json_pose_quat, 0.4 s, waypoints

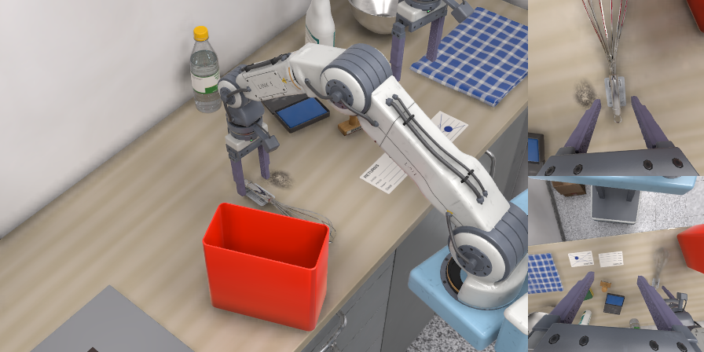R 601 49 322, 0 0 -100, 0 100 0, 80. L 774 296 35, -9 -1 -100, -10 99 0, 56. Camera -133 914 1215, 56 -40 -73, -61 -79 -3
{"right": {"position": [0.601, 0.049, 0.322], "rotation": [0.000, 0.000, -1.000, 0.000], "gripper": 0.080}, "left": {"position": [0.774, 0.296, 0.035], "rotation": [0.044, 0.051, -0.998, 0.003], "gripper": 0.056}}

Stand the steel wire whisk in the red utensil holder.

{"right": {"position": [0.601, 0.049, 0.323]}, "left": {"position": [0.773, 0.295, 0.019], "rotation": [0.043, 0.050, -0.998, 0.003], "gripper": 0.034}}
